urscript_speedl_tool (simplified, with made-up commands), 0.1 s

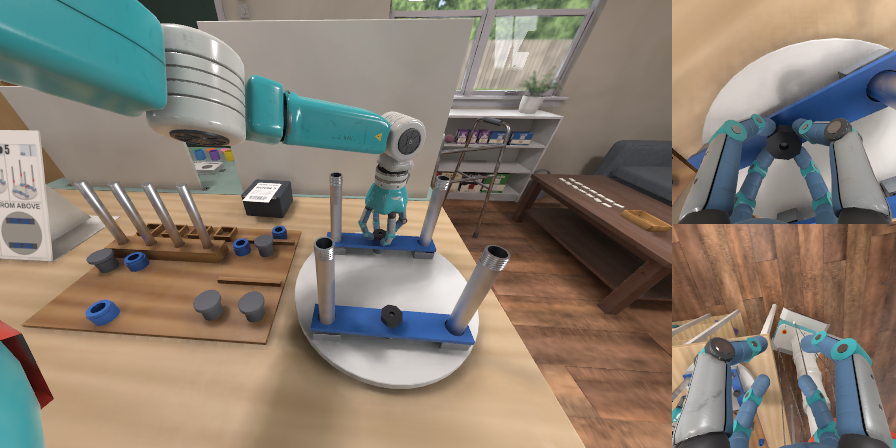R 443 -9 -98, 0 100 0, -84 0 -55, 47, tips 0 -30 123, 30 0 123, 0 30 123, -30 0 123. L 100 319 399, -2 100 0, 98 2 18, 28, tips 0 20 123, 20 0 123, 0 -21 123, -21 0 123. Base. Head 32 36. Camera 1174, 0 59 81, 100 0 0

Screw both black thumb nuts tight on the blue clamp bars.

right: speedl(in_tool([-0.175, 0.051, 0.079, 0.00, 0.01, -0.67]), a=5)
right: rq_move(161)
right: set_thumb([0.000, 0.000, 0.000])
right: set_index([0.000, 0.000, 0.000])
right: set_middle([0.000, 0.000, 0.000])
right: set_ring([0.000, 0.000, 0.000])
left: speedl(in_tool([0.000, 0.000, 0.000, 0.00, 0.00, 0.00]), a=5)
left: rq_move(229)
left: set_thumb([0.000, 0.000, 0.000])
left: set_index([0.000, 0.000, 0.000])
left: set_middle([0.000, 0.000, 0.000])
left: set_ring([0.000, 0.000, 0.000])
set_base([0.000, 0.000, 0.00])
set_head([0.00, 0.00])
